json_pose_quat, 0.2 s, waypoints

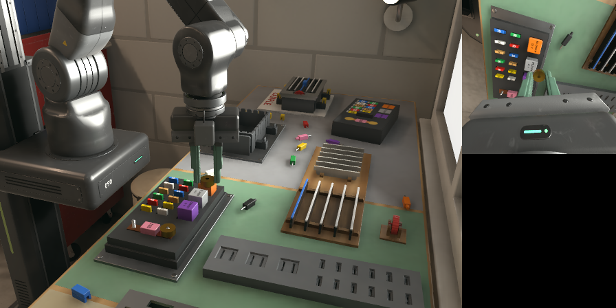R 437 -144 100, 0 1 -100, 95 32 1, 24. Base. Camera 697 -773 466, -29 85 -43, 95 33 0
{"arm": {"position": [0.437, -0.144, 0.100], "rotation": [0.002, -0.585, -0.811, -0.005], "gripper": 0.024}, "base": [0.000, 0.000, 0.000]}

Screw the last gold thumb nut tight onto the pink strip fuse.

{"arm": {"position": [0.396, -0.194, 0.101], "rotation": [0.001, -0.497, -0.868, 0.002], "gripper": 0.000}}
